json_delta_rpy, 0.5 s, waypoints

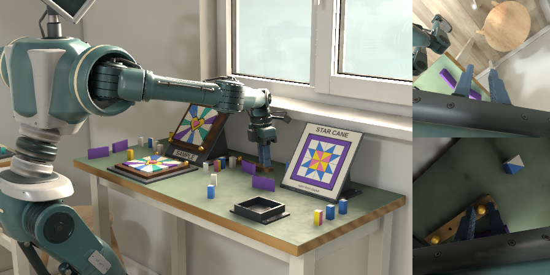R 595 -267 28, 9 -5 -100, -39 -92 1, 23. L 290 398 155, 0 -1 -100, 80 60 -1, 28. Base. Camera -763 -1481 572, 65 72 -25, 74 -68 -2

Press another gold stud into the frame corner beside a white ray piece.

{"right": {"position": {"x": -0.2, "y": -0.1, "z": -2.6}, "rotation": {"roll": 0.0, "pitch": -0.1, "yaw": 0.0}, "grip": 0.02}, "left": {"position": {"x": 0.1, "y": 0.3, "z": -0.2}}, "base": {"forward": -0.2, "left": 0.0, "turn_left": 0.0}}
